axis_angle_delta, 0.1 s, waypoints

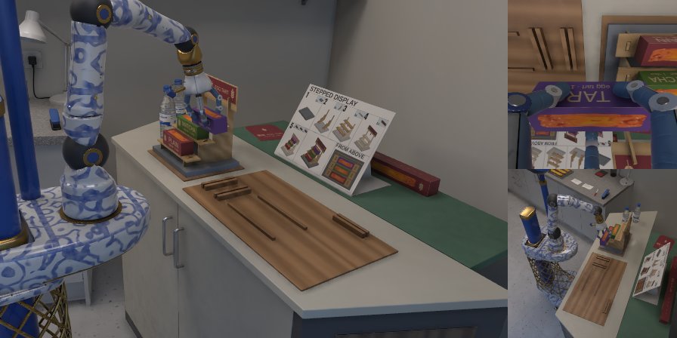R 466 114 222, 27 -2 -96, 48 87 12, 62, tips 0 -39 146, 33 18 147, -36 19 147. Base. Camera -245 -1164 675, 53 75 -39, 83 -56 6

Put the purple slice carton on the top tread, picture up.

position: 3.3 9.9 0.8; rotation: 0.33 0.94 -0.09 3.0; gripper: 4.7; thumb: 0.0 0.2 0.0; index: -0.6 0.1 -0.1; middle: 1.3 -0.7 -0.3
base: 0.0 0.0 0.0
